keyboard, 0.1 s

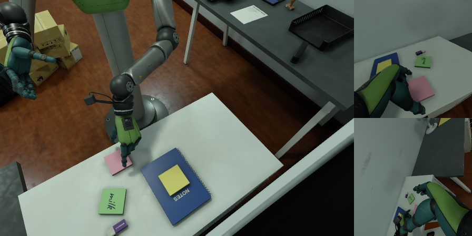R -379 425 419, 84 21 -50, -54 40 -74, 96, tips 15 -12 123, 21 106 124, 4 106 125, -13 107 122, -28 104 102. L -196 662 306, -36 90 -23, -53 1 85, 65, tips 15 7 124, 15 -101 125, 6 -44 74, -10 -40 66, -21 -39 60. Camera 714, 1 83 56, 100 -1 0

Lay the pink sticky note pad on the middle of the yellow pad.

L> a1 f7 s2
